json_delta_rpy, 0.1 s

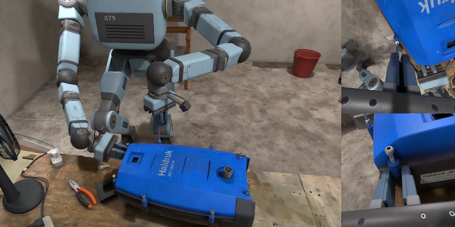R 708 126 101, 6 96 -27, 100 -6 0, 15. L 677 256 241, 1 1 -100, 77 -64 0, 3. Camera 1342 374 742, -81 -10 -57, -12 99 -1

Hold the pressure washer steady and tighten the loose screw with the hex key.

{"right": {"position": {"x": 0.0, "y": -0.1, "z": 0.0}, "grip": 0.00}, "left": {"position": {"x": 1.6, "y": -2.3, "z": 0.0}, "rotation": {"roll": -0.2, "pitch": 0.0, "yaw": -11.3}, "grip": 0.00}}
